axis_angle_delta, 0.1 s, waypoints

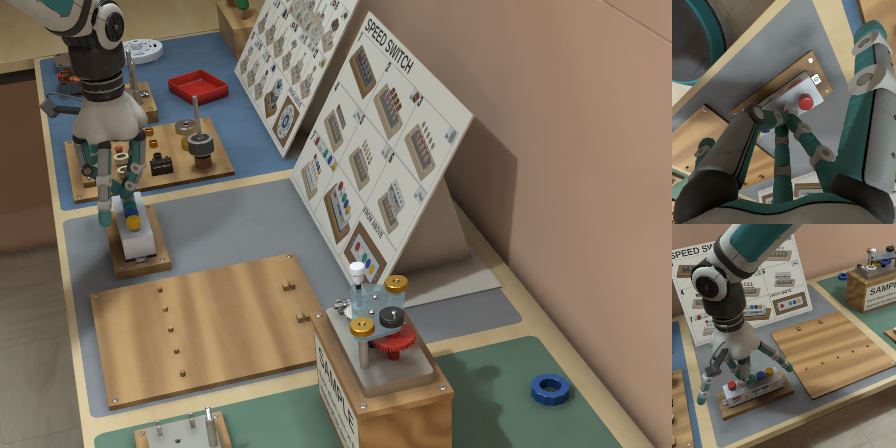R 504 450 892, 0 0 -100, 100 -8 0, 0, tips 0 -6 143, 102 -33 138, 5 6 148, -7 4 149, -102 -33 138. Camera 334 -1028 1642, 28 82 -50, 93 -35 -6

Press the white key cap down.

position: 0.1 0.7 -0.5; rotation: -0.85 0.48 0.19 0.4; gripper: 0.2; thumb: 0.0 -0.5 0.3; index: 1.1 -0.4 -0.9; middle: -0.3 -0.1 0.2; ring: 0.2 0.4 0.3; little: -1.0 -0.4 -0.8
